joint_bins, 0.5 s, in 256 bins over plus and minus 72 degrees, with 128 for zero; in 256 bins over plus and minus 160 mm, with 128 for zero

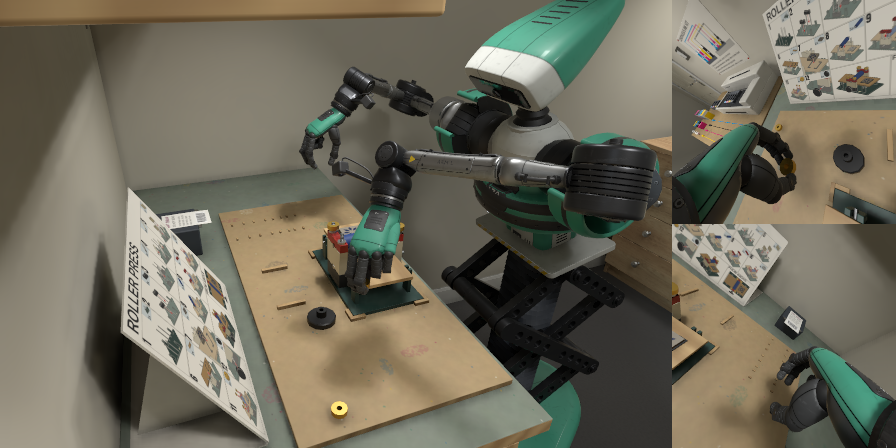R joints 137 90 -101 131 80 -79 42, 456 -309 985, 0 0 -100, 100 -1 0, 32, tips 15 24 124, 24 71 125, 6 71 125, -10 41 66, -21 39 59. L joints 133 37 -112 110 77 -94 114, 540 151 935, 0 -1 -100, -70 -71 0, 18, tips 15 -30 124, 24 -64 125, 6 -63 125, -10 -42 56, -22 -42 51. Torso joints 161. Base. Camera 831 767 1415, -32 -82 -47, -93 36 1

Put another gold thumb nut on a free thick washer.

128 128 128 128 128 128 128 86 128 128 128 128 128 128 128 128 128 128 128 128 128 128 128 132 78 126 80 171 104 174 10 128 128 128 128 128 128 128 128 128 128 128 128 128 128 128 128 128 128 128
